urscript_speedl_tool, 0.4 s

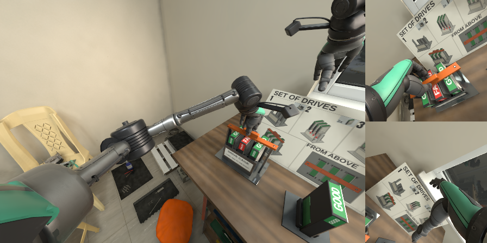R 430 168 383, 11 97 -21, 65 10 76, 96, tips 15 -30 112, 21 124 112, 4 124 114, -13 125 110, -29 121 89. L 243 332 358, -1 100 1, -76 0 -65, 8, tips 16 -35 124, 21 -58 125, 4 -58 125, -13 -57 122, -28 -55 109. Base. Head 22 28. Camera 513, -4 60 80, 100 6 0

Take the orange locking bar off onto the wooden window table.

speedl(in_tool([0.000, 0.000, 0.000, 0.00, 0.00, 0.00]), a=5) # right
rq_move(0) # right
set_thumb([0.000, 0.000, 0.000]) # right
set_index([0.000, 0.000, 0.000]) # right
set_middle([0.000, 0.000, 0.000]) # right
set_ring([0.000, 0.000, 0.000]) # right
set_little([0.000, 0.000, 0.000]) # right
speedl(in_tool([0.000, 0.004, -0.066, 0.00, 0.00, 0.00]), a=5) # left
rq_move(255) # left
set_thumb([0.000, 0.000, 0.000]) # left
set_index([0.000, 0.003, 0.000]) # left
set_middle([0.000, 0.003, 0.000]) # left
set_ring([0.000, 0.000, 0.000]) # left
set_little([0.000, 0.002, 0.000]) # left
set_base([0.000, 0.000, 0.000])
set_head([0.00, 0.00])
